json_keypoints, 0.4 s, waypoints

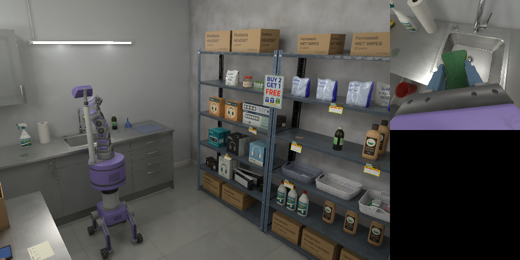R 583 -23 1248, 65 30 -70, 43 -91 0, 46. Base. Camera -2544 807 2003, 77 -57 -30, -60 -80 0
{"arm": {"points": [505.1, -59.2, 1332.4, 568.5, 6.9, 1248.1, 596.7, -53.0, 1248.3]}, "base": [0.0, 0.0, 0.000]}

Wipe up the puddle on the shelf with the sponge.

{"arm": {"points": [488.2, -118.8, 1345.0, 557.7, -57.6, 1262.1, 581.0, -118.2, 1262.3]}, "base": [0.0, -0.3, 0.000]}
